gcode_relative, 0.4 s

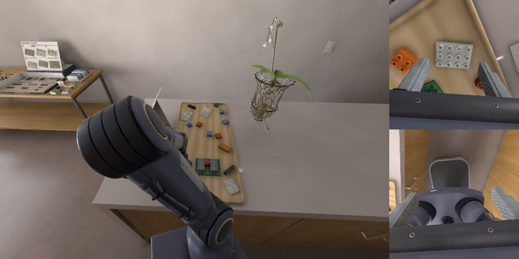R 368 -78 446, 0 0 -100, 0 -100 0, 110. L 10 434 60, 0 0 -100, -63 77 0, 73. Base. Head 76 44. Camera -10 80 678, 17 70 -70, 97 -24 0

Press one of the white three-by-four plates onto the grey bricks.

T1 G91 G1 X-0.3 Y-0.2 Z0.1
T2 G91 G1 X0.5 Y-0.7 Z-10.3
